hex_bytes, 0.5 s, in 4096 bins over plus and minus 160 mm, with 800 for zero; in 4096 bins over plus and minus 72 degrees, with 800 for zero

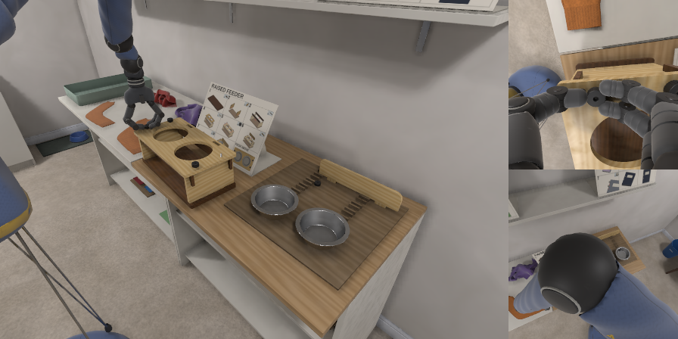R -446 529 1097, 0 100 0, 85 0 53, 14, tips 0 -19 158, 15 17 160, -15 18 160. Base. Camera 685, 0 56 83, 100 0 0

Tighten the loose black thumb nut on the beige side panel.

82081E7FF8017FFE66FFB8008107F58007E77F38007E67F9800800800
